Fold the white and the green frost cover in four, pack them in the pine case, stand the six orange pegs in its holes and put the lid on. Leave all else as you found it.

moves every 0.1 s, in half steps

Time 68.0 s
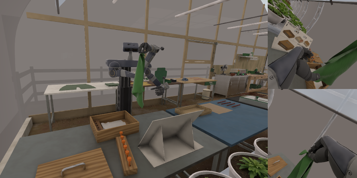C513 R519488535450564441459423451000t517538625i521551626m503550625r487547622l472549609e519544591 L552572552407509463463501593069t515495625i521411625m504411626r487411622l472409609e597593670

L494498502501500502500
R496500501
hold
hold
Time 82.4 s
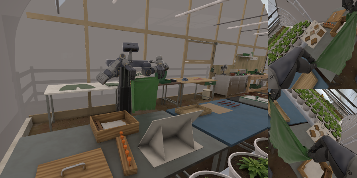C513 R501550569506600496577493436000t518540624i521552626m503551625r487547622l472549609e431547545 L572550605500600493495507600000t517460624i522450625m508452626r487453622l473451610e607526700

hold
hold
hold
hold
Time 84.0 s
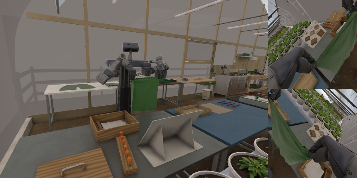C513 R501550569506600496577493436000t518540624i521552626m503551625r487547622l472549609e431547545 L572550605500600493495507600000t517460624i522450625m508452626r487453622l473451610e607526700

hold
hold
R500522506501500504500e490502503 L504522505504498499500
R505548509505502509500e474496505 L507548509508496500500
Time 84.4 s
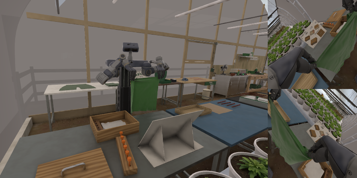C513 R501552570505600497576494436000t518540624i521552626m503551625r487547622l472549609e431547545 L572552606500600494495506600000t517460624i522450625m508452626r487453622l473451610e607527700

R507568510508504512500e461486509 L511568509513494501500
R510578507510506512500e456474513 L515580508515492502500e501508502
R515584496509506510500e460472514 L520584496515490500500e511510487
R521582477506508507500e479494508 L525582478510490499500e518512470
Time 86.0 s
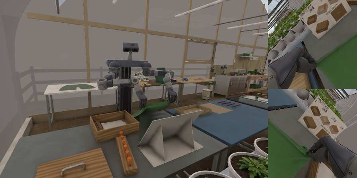C513 R526607527501600497555497417000t518540624i521552626m503551625r487547622l472549609e432562547 L598607563501600497465503594000t518460624i522450625m508452626r487453622l473451610e617547663

R536554429492506494500e535526500 L536554431490492495500e489544447
R536554429492506494500e538526502 L536554431492494494500m497510494e486544446
R536554429490506495500e542526502 L536556431493494496500e484544444
R536554431490506495500e549524503 L536556431491492496500e480542443
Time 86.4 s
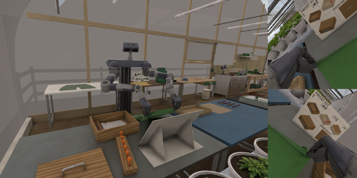C513 R534619511504600492550491414000t518540624i521552626m503550625r487547622l472549609e440567548 L606618547504600491461510592000t518460624i521450625m507452626r487453622l473451610e615556651

R536554431490506495500e551522504 L536556431490492495500i497520490e475540441
R534554432490506495500e556520507 L536554431490494495500e472538439
R534550436492504494500 L534550436493494496500e469534442
R533544441493504496500 L530546439493496496500e466528439
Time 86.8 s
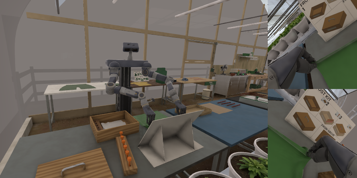C513 R541629497507599486546485413000t518540624i521552626m503550625r487547622l472549609e451571549 L613629533507599486457515589000t518459624i522450626m507453625r487453622l473451610e609564639

R530540446493502496500 L530542444493498496500e464522440
R527538450 L527536450494498495500e462518442
R521532458495500497500 L523530458495498497500e463516444
R517524466495500497500 L517524466
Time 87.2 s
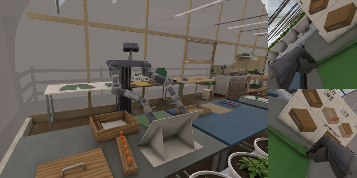C513 R548639484509598483544481413000t518540624i521552626m503550625r487547622l472549609e463572551 L620638520509598482456520588000t518459624i522450626m507453625r487453622l473451610e602568627

R510514483 L511512480
R503504497 L503504495
hold
R499498502 L499498504499500498500
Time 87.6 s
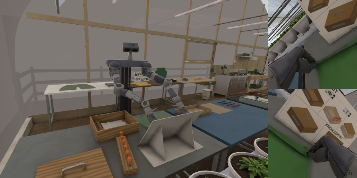C513 R550641481509598482544479413000t518540624i521552626m503550625r487547622l472549609e467573552 L621640517509598482456521587000t518459624i522450626m507453625r487453622l473451610e599568624

hold
hold
Rt501532484i498479491l500501500 Lt501469485i497519491r500499500
R497496503t499519491i499491496m501501498r499509501l498507502 L497496503t499483492i498508496m497499498r499491501l498493501
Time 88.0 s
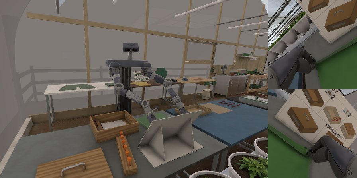C513 R550641481509598482544479413000t518540624i521552626m503550625r487547622l472549609e467573552 L622640517510598481456521587000t518459624i522450626m507453625r487453622l473451610e599568624

R497494503t497492499i500513500m500518501r498523502l497521502 L497494503t498508499i501486501m497480501r499477502l497477502
R496490501t497472500i500527500m501530501r499531501l500533500 L499490502t498528500i500472500m498468502r498471501l499469501
R496478501t497467501i500527499m501524501r501527499l501525499 L499478504t498534501i499472500m500467501r500474499l502472498
R498462507t498476500i500516498m501513499r502514498 L493462506t499524500i499482499m500482499r502486498
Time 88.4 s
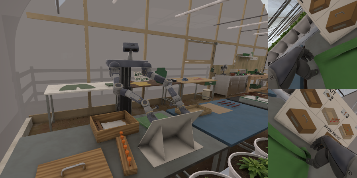C513 R549638481509598481544479413042t516518625i521575626m503576626r486577623l471579611e466572551 L622638517510598482456521587042t516481625i521426626m504424627r486424623l471421611e600568624

R489446520t499492499i500509499m501507499r502507499l502507498 L487444520501500502500t499509500i500491499m500493499r502492498
R477440536502500501500t500499500m500505500 L480438539504500501500t500501500e534466540
R465454558507500504500i500503500l501503499e444484485 L472452560507500502500i500498500r500498500l500499500e535470550
R455474575510500505500e440492492 L464474579510500505500e534482559
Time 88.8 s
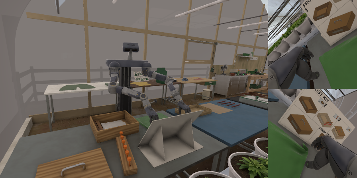C513 R545628488508598483545482412058t515510624i521583625m504583625r488584622l473586609e455569548 L618627525509598484456518588058t515490624i521417625m504417626r487416621l472414609e608562633

R452486580512500505500e441502498 L462486586510500507500e528488561
R453488582512500505500e446504501 L460490586510500507500e523488560
R453490582512500507500e451504504 L460490586512500505500e520490557
R453490582512500507500e454504505 L462490586512502505500e516488554
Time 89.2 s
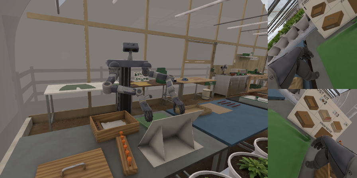C513 R533624508504600492545491411058t515510625i521583625m504583626r488584622l473586609e442570548 L609624546504600492455509589058t515490624i521417625m504417626r487416622l472414609e614559648

R454490578512500505500e458502506 L463490581512502505500e513488552
R458492572510500505500e464502506 L466490576510500505500e509488545
R467494557508498506500e474502505 L472492560508500506500
R477496542507500504500e485502504 L481496541507500504500
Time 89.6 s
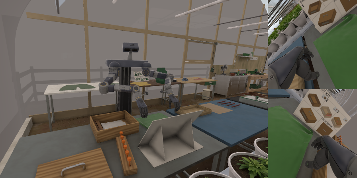C513 R525623522500600498546498411058t515510625i521583625m504583626r488584622l473586609e434570550 L603622561501600498455502589058t515490624i521417625m504417626r487416622l472414609e616557659

R488498522e494500502 L490498522
hold
hold
hold
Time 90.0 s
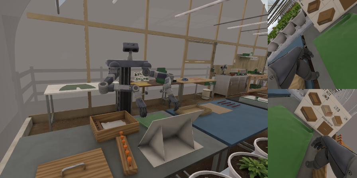C513 R524623524500600500545500411058t515510625i521583625m504583626r488584622l473586609e433570550 L602622563500600500455500589058t515490624i521417625m504417626r487416622l472414609e616556660

hold
hold
hold
R501498502
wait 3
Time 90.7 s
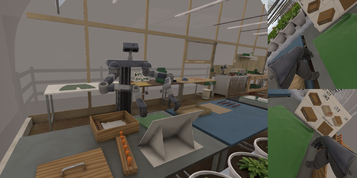C513 R525622524500600500545500411058t515510625i521583625m504583626r488584622l473586609e433570550 L602622563500600500455500589058t515490624i521417625m504417626r487416622l472414609e616556660

L494516485
L488532466
L482548451
L481556443
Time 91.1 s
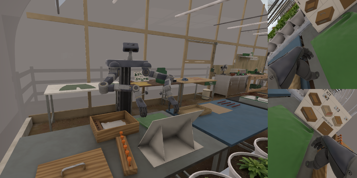C513 R525622524500600500545500411058t515510625i521583625m504583626r488584622l473586609e433570550 L600629556500600500455500589058t515490624i521417625m504417626r487416622l472414609e614561653

R498500501 L481558449e477532442
L487554462498500501500e478528454
L492546479
L496538495
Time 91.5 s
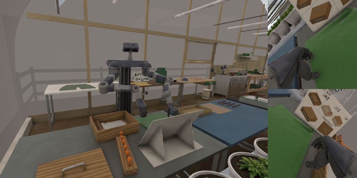C513 R524623524500600500545500411058t515510625i521583625m504583626r488584622l473586609e433570550 L597640547500600500455500589058t515490624i521417625m504417626r487416622l472414609e610567643

L503526503
L511514509
L525506516
L533506520m500499500
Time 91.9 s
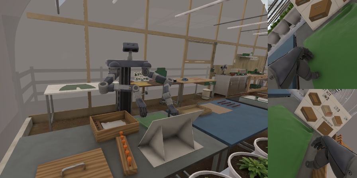C513 R524622524500600500545500411058t515510625i521583625m504583626r488584622l473586609e433570550 L600644548500600499455501589058t516490624i521417625m504418625r487416622l472414609e610569645

L540506522e509490518
L542506523
L540504524t499500500
L533504522m499499501
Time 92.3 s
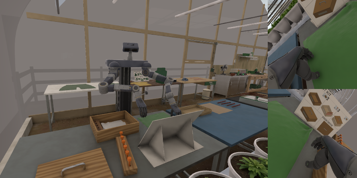C513 R524623524500600500545500411058t515510625i521583625m504583626r488584622l473586609e433570550 L608644552500600499455500589058t516490624i521417625m504417625r487416622l472414609e612567650

L521504515
Lt498500500
hold
Lm500498501
R502500501
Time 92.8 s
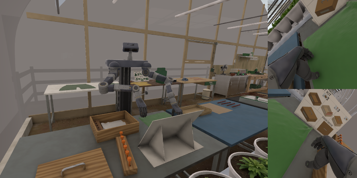C513 R524623524500600500545500411058t515510625i521583625m504583626r488584622l473586609e433570550 L610644553500600499455501589058t515490624i521417625m504417625r487416622l472414609e612567651

R518510497500498500500
R539524491 L501506504
R558536485500496500500
R570544482
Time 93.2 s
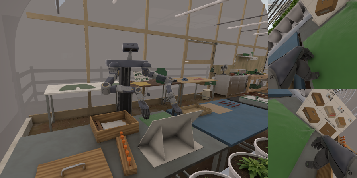C513 R530626522500600500546500411058t515510625i521583625m504583626r488584622l473586609e441572549 L610644553500600499455501589058t514490624i521417625m504417625r487416622l472414609e612567651

R572550481499496498500e573508500
R568550483499496498500 Lt500499500
R549546488
R526544495500498500500
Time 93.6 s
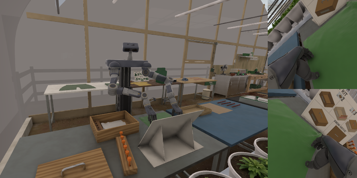C513 R545637518500600500549500413058t515510625i521583625m504583626r488584622l473586609e455574550 L611644553500600499455501589058t514490624i521417625m504417625r487416622l472414609e612567651

R510540497 Lm500497500
R502532499 Lt501500500
R498520501
hold
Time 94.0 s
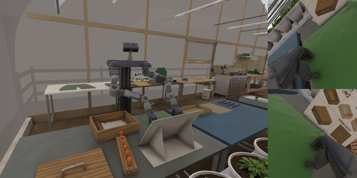C513 R548644517500600500549500413058t515510625i521583625m504583625r488584622l473586609e457577552 L611644554500600499455501589058t515489624i521417625m504416625r487416622l472414609e612567651

R499508502500500500500t500501500
Lm500499501
Rt500505500i500496500m500496501r500496500l500495500 Lt500495501i500504500m500503501r500504500l500505500
R499506502i500495500m500495500r500495500l500494500 L499504502t500495500i500505500m500504500r500505500
R499504502i500495500l500495500 L499502502i500505500m500505500r500505500l500505500
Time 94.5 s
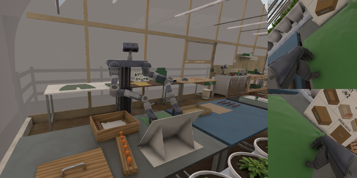C513 R548644517500600500549500413054t514511625i521580625m504580625r488581622l473581609e458577552 L610644554500600499455501589054t515488625i521420625m504418625r487419622l472418609e612567651

Rt501504500i500495500m500495500r500495500l500495500 Lt500496500i500505500m500505500r500505500l500505500
Rt501505500i500495500m500496500r500495500l500494500 Lt500496500i500505500m500505500r500505500l500505500
Ri500495500m500496500r500494499l500495500 Lt500496500i500505500m500505500r500505500l500505500
Rt501505500i500495500m500496500r500494499l500495500 Lt500496500i500505500m500505500r500505500l500505500
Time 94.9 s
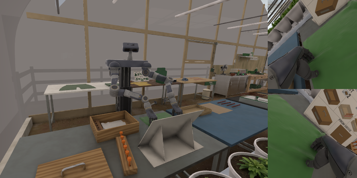C513 R548644518500600500550500413045t515514624i521574625m504575625r488575622l472575609e457577552 L611644554500600499455501589044t515484624i521425626m504424625r487425622l472424609e612567651

Rt500505500i500495500m500496501r500495500l500495500 Lt500496500i500505500m500505500r500505500l500505500
Rt500505500i500495500m500496501r500496500l500495500 Lt500496500i500505500m500505500r500505500l500505500
Rt500505500i500495500m500496500r500496500l500495500 Lt500495500i500505500m500505500r500505500l500505500
Rt500506500i500495500m500495500r500495500l500495500 Lt500495500i500505500m500505500r500505500l500505500
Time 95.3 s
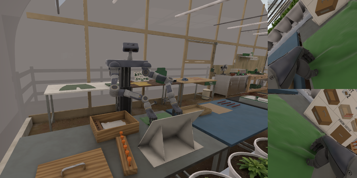C513 R548644518500600500550500413035t515518624i521568625m504569625r488569621l472569609e457577552 L611644554500600499455501589035t515480624i521431625m504430625r487432622l472431609e612567651

Rt500506500i500495500m500495500r500495500l500495500 Lt500495500i500505500m500505500r500505500l500505500
Rt501506500i500495500m500495500r500495500l500495500 Lt501495500i500505500m500505500r500505500l500505500
Rt501506500i500495500m500495500r500495500l500495500 Lt501495500i500505500m500505500r500505500l500505500
Rt501506500i500495500m500495500r500495500l500495500 Lt500494500i500506500m500505500r500505500l500505500
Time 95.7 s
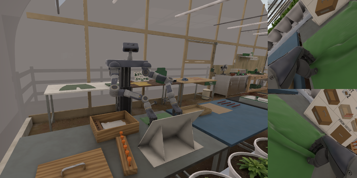C513 R548644518500600500550500413024t515523625i521561625m504563625r488562622l472562609e457577552 L610644554500600499455501589023t515475625i521438626m504436625r487438622l472437609e612567651

Rt500506500i500495500m500495500r500495500l500495500 Lt500494500i500506500m500505500r500505500l501505500
Rt500506500i500495500m500495500r500495500l500495500 Lt500494500i500506500m500505500r500505500l501505500
Rt500507500i500495500m500495500r500495500l500495500 Lt500494500i500506500m500505500r500506500l500505500
Rt500507500i500494500m500495500r500495500l500495500 Lt500494500i500506500m500505500r500506500l500505500
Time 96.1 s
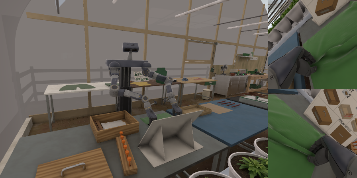C513 R548644518500600500550500413012t515530625i521555626m504557625r488556622l472556609e457577552 L611644554500600499455501589010t515468625i521444626m504443625r487444622l473443609e612567651

Rt500507500i500494500m500495500r500495500l501495500 Lt500494500i500507499m500505500r500506500l500505500
Rt500503500i500494499m500494500r500495500l501495500 Lt500493500i500507499m500505500r500506500l500505500
R496506501t500506499i500497499m500498499r500494500 Lt500494499i500503499m500505500l500505500
Rt501519494i499490496m501495497 Lt500497499m500505500
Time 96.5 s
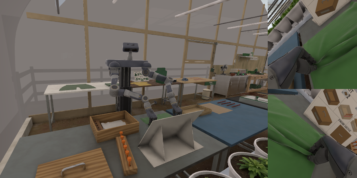C513 R548644518500600500550500413008t515530626i521552626m503555626r488551622l473551609e457577552 L611644554500600499455501589003t515466626i521448626m504448626r487451622l472449609e612567651

Rt503531488i498485493m501492496l500499500 Lt500494499i500503499m500501500
R496502501t504537483i498481491m501489495 L499502502t502482495i499508497m500502498
R496484501 L499484502t503470488i498514494m500505496
R498460501t502532485e495478489 L501462504t505463482i497519491m501508495e509474502
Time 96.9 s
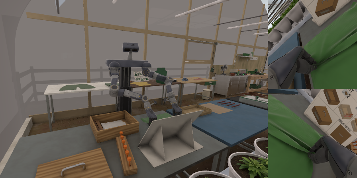C513 R548643518500600500550500413000t517539624i520552626m504548623r488547622l473549609e457577552 L610643553500600500455500589000t514464625i520450625m504450625r487452622l472451609e612566651

R498442501e496470485 L501444504e511462503
R496436501e496472487 L497436503
R496442501i498478490e497476488 L497440503t505465483
R496452501 L499452502
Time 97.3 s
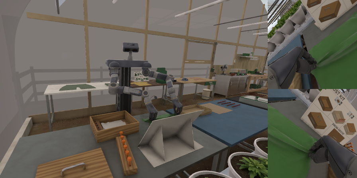C513 R548630518500600500549500413000t518540624i521552626m504548623r488547622l473549609e455571549 L611630554500600499455501589000t515462625i522451625m506450625r487452622l472451609e615558653

R498474501 L498474501
R498492501m501496498 L498492501
hold
hold
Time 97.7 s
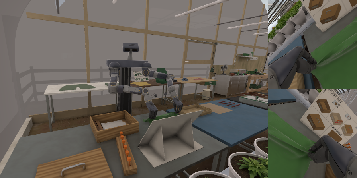C513 R548627518500600500549500413000t518540624i521552626m505548623r488547622l473549609e455569548 L611627554500600499455500589000t515462625i522450625m506450625r487452622l472451609e615557653

Rt501530485m500495498
hold
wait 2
R485482513 L487482512502500499500
R470462527502502501500 L474462524502500501500
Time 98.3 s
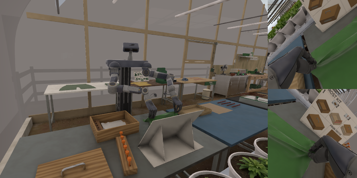C513 R546625519500600500549500413000t518540624i522552626m505548623r488547622l473549609e454569548 L609625555500600500455500589000t515462625i522450625m506450625r487452622l472451609e615556654

R457442539504504501500 L460442534502500501500
R447430548505504503500e460474491 L452430543505500503500e507456519
R445426553505502503500e460468491 L449424546507500502500e507448517
R445424555505502503500e464468492 L447424547507500502500e503452516
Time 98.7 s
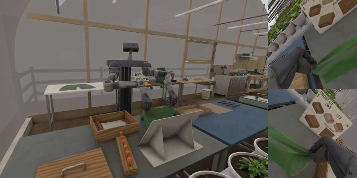C513 R535610530499600503547504412000t518540624i522552626m505548623r488547622l473549609e445564546 L599610565498600503455496589000t515462625i522450625m506450625r487453622l472451609e617547659

R443426556506504505500e467468493 L447426547507500502500e503454516
R444428558507504504500e485480498 L445428549507500504500e501454516
R444440566507502504500e475480499 L444442560507500504500e500460521
R444458579510500505500e477480500 L444458574510500505500e496468528
